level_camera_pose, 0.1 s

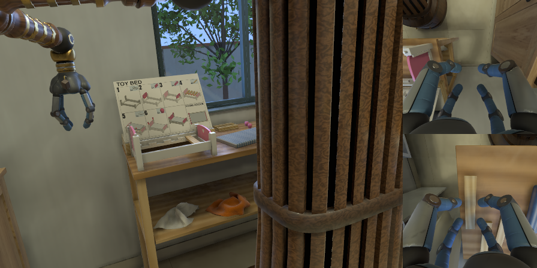R 485 339 1378, 0 100 -1, -92 0 40, 60, tips 0 -40 179, 39 0 179, 0 39 179, -39 0 179. L -458 180 949, 0 100 0, -42 0 -91, 61, tips 0 40 178, 40 0 179, 0 -41 179, -40 0 178. Base. Camera 1144, -2 26 97, 100 8 0
R621585594500600499408500540060t500500500i500500500m500500500r500500500 L385545487500600500458500409061t500500500i500500500m500500500r500500500 B500500500

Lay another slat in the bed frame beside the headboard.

R621588594500600499408500540060 L385545487500600500458500409060i501501501m501500499
